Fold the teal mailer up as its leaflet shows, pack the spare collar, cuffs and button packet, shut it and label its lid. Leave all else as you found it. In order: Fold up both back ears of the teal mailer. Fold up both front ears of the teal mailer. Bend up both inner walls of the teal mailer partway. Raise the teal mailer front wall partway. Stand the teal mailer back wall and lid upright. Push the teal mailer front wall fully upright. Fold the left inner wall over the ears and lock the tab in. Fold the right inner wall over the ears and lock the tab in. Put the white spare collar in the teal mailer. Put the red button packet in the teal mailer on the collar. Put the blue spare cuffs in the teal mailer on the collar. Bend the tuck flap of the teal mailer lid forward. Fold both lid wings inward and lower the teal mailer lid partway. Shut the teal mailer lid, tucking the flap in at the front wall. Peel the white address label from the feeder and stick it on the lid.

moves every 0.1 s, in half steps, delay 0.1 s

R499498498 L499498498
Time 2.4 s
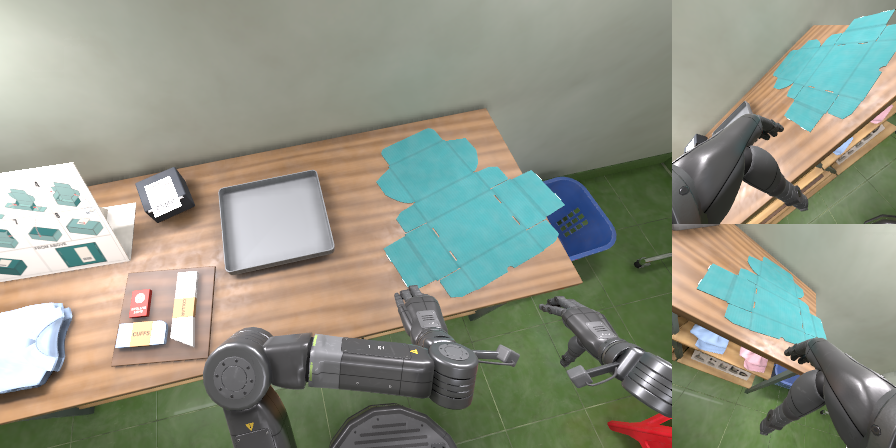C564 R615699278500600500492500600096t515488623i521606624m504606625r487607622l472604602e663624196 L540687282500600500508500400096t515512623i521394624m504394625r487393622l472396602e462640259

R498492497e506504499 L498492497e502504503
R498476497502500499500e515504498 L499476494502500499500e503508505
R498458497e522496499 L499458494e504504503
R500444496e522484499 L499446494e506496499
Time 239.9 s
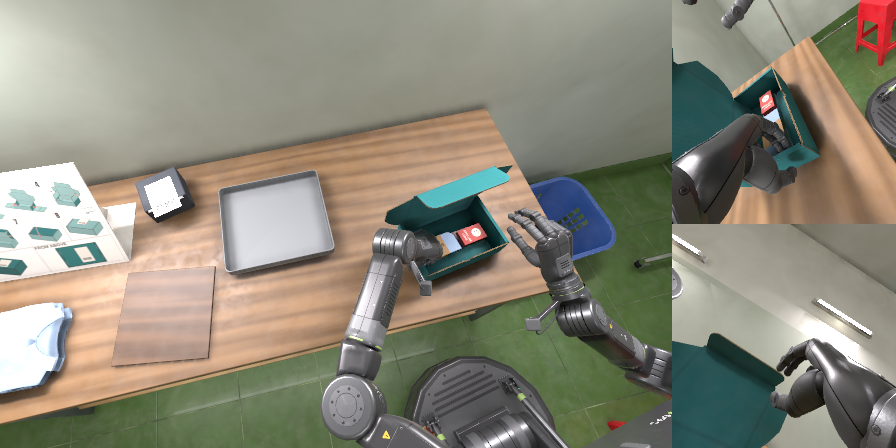C564 R594671332456532584487405529031t515524625i524570626m507570626r490541566l479539559e683720262 L549710324497600499411497455030t515476624i523430625m507431625r490460566l479461559e503663244

R539508517494464506500e600470535 L483420482495486482500
R537506516494464506500e598464532 L469438474494480473500
R536506514495466507500e592458524 L463454471493478467500
R534508515497466506500e581460517 L460466470492478465500
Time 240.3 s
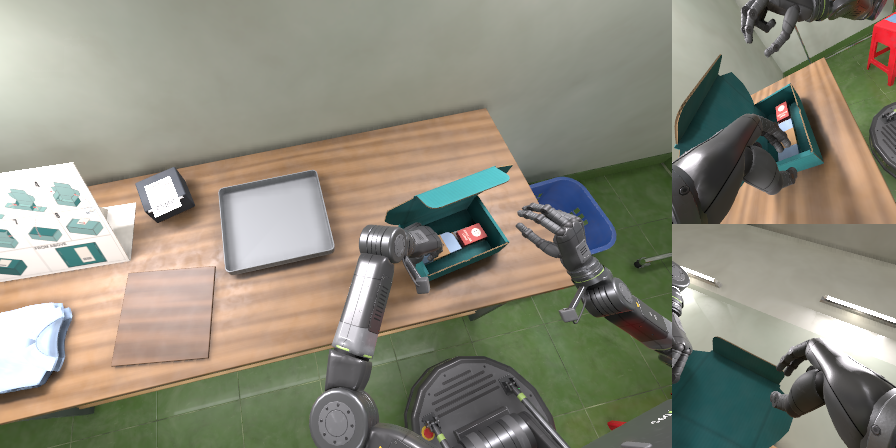C564 R600673335435532569484406529031t515524625i524570626m507570626r490541566l479539559e702713268 L545697320514599496417509445031t515476624i523430625m507431625r490460566l479461559e498661237

R535508517494466506500e568464510 L461466472491476468500
R536508519494466506500e554468506 L464470477492474470500
R536506519494466506500 L469474485494472469500
R536510519494464506500 L471480493495470471500
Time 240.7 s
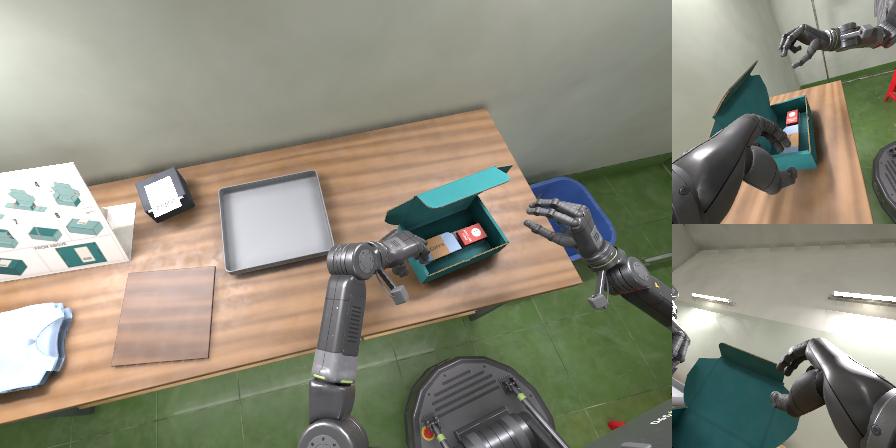C564 R607675338420532551481406528031t515524625i524570626m507570626r490541566l479539559e714707270 L538691315536593496432523431031t515476624i523430625m507431625r490460566l479461559e495662227

R534508520492466507500 L474484499496468472500
R534508524489468509500 L476486502497466474500
R533508530484472509500 L478488506495466475500
R529508534476482511500 L481490511496466477500
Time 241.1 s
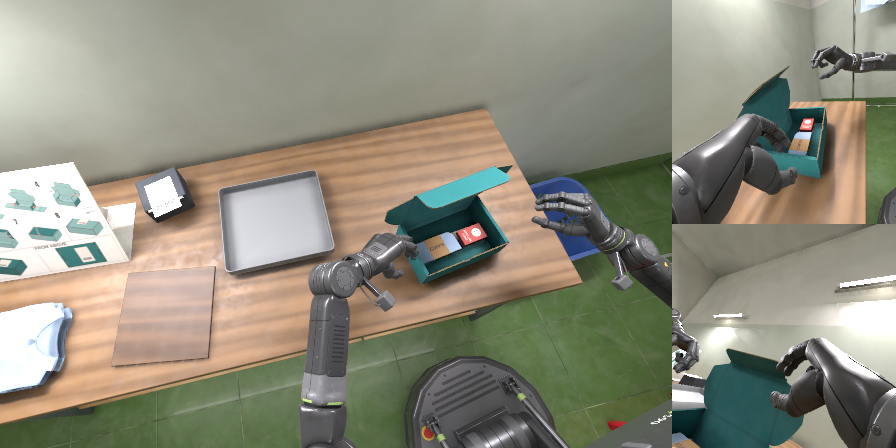C564 R613677342409530529479407531031t515524625i524570626m507570626r490541566l479539559e718703272 L534688316553585503454532417031t515476624i523430625m507431625r490460566l479461559e493664219

R522506536472490511500 L485492513497466479500
R515504535467500511500 L484494512499464478500
R509502532468506509500 L485492513499464478500
R505502529467512507500 L485494513497464479500
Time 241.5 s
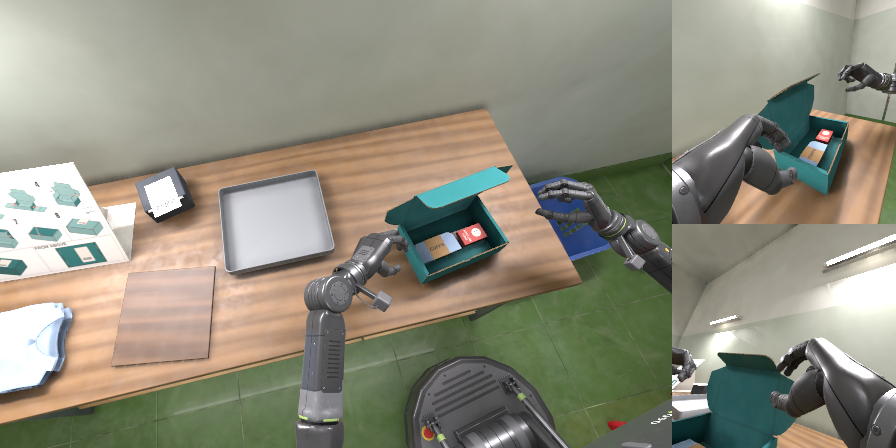C564 R616678349406529521485414549031t515524625i524570626m507570626r490541566l479539559e719700276 L531687319563576516481535408031t515476624i523430625m507431625r490460566l479461559e492665213

R503500530467514507500 L486492515497464479500
R502502529466514505500 L485494513497464479500e494490473
R502502529468514504500 L486494512497464479500e493488476
R503500530469514506500 L485494513497464479500e493484479
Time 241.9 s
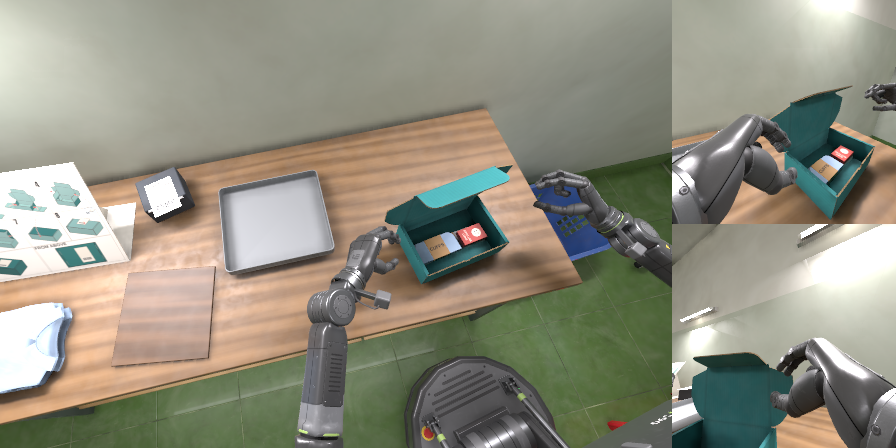C564 R616679355407530523493427568031t515524625i524570626m507570626r490541566l479539559e721697279 L528685323568567531509534406031t515476624i523430625m507431625r490460566l479461559e491664208

R503500530469514506500 L487494514497464479500
R503498530469514506500 L487492514498464480500
R503500526469514506500 L489492513498466480500
R502500520475512505500 L490494510498474485500
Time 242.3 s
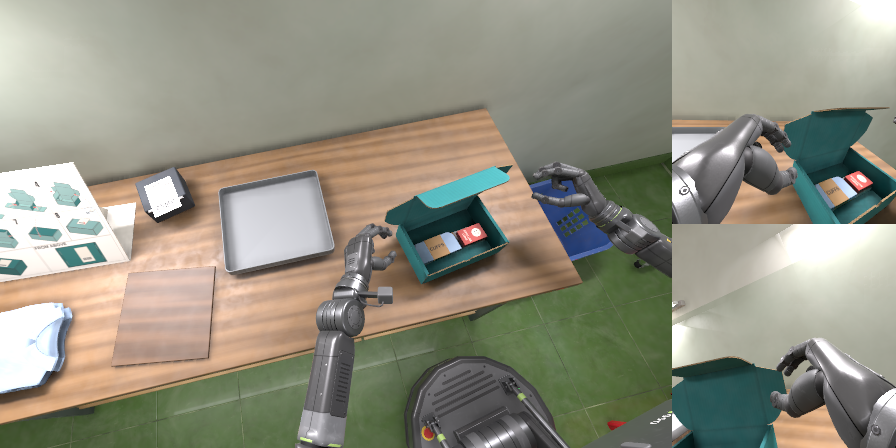C564 R617679361408531525503444583031t515524625i524570626m507570626r490541566l479539559e722692284 L525684326567558547536529412031t515476624i523430625m507431625r490460566l479461559e490659206

R501500513483508503500 L492496507499482489500
R501498511489506501500 L496498505500486491500
R503500510489504501500 L497496504500488491500e498488505
R503498510489504501500 L500496504500488491500
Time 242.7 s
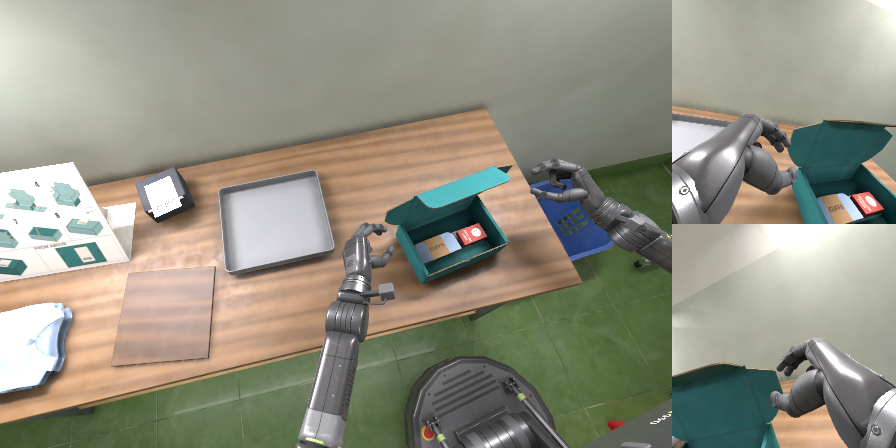C564 R617679364409532526508453588031t515524625i524570626m507570626r490541566l479539559e722691287 L524684328566553553547526416031t515476624i523430625m507431625r490460566l479461559e489653206

R502498512486506503500 L497496506499484489500
R502500520479510503500 L492498509497476486500e516570491
R500500525472512504500 L486492512496468481500e520574495
R502500529469514506500 L486492515497464479500e524576502
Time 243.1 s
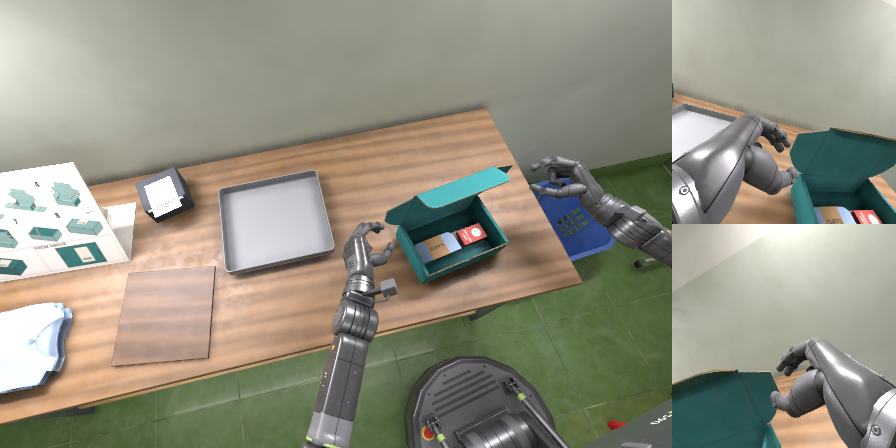C564 R617680368410534527514465593031t515524625i524570626m507570626r490541566l479539559e722687291 L522683330562549562562519424031t515476624i523430625m507431625r490460566l479461559e492665205

R502500529469514506500 L487492514499464478500e527572508
R503500530469514506500 L488492516500464479500e529564516
R503498530467514507500 L488492516499462478500
R503500530467514507500 L488492516497462479500
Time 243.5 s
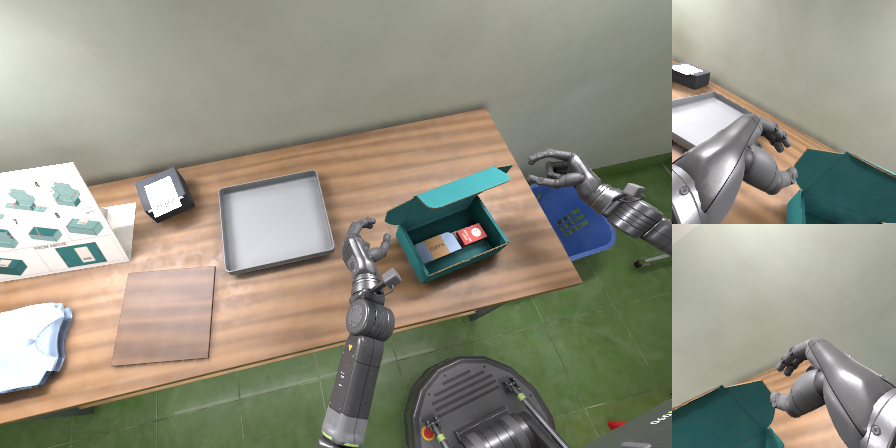C564 R617680373411536528523484596031t515524625i524570626m507570626r490541566l479539559e720685295 L519682333553542574578510439031t515476624i523430625m507431625r490460566l479461559e495675206

R502498524473512506500 L491492512496468481500
R503500514485508502500e493488516 L495494507499482489500
hold
L501498497
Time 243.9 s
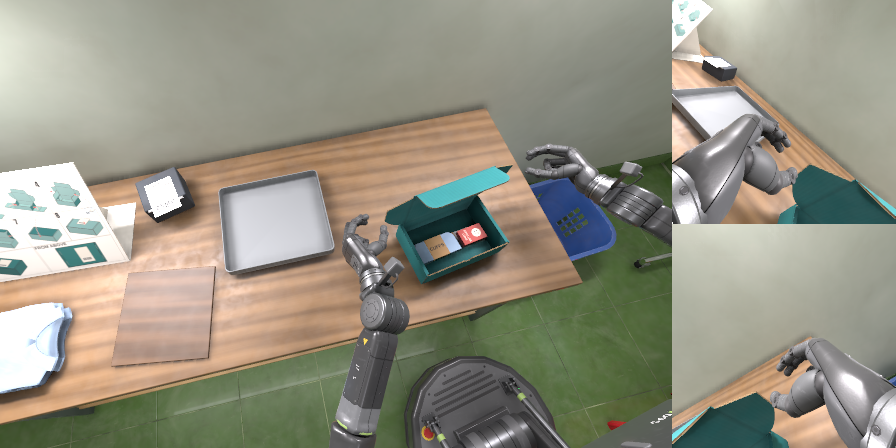C564 R618681377412538528530500595031t515524625i524570626m507570626r490541566l479539559e717683299 L517681336543538582589500454031t515476624i523430625m507431625r490460566l479461559e501684211

R501496497
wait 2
R499498498
R498498497
L503498496
